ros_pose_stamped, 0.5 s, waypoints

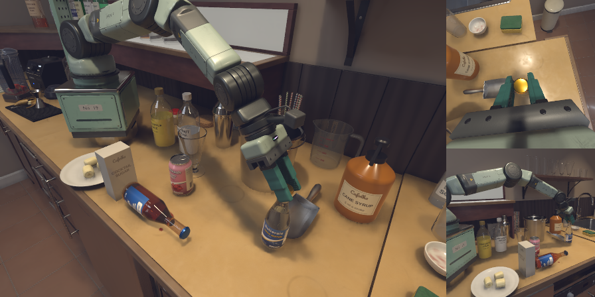R 540 -601 177, 43 -41 -81, -69 -73 1, 30. Camera 373 -945 488, 9 85 -52, 100 -9 2
pose: {position: {x: 0.5403, y: -0.6014, z: 0.1771}, orientation: {x: 0.884, y: -0.349, z: 0.288, w: 0.118}}
gripper: {position: 0.0300}

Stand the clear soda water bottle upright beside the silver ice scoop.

pose: {position: {x: 0.5405, y: -0.6011, z: 0.1622}, orientation: {x: 0.877, y: -0.345, z: 0.307, w: 0.129}}
gripper: {position: 0.0250}
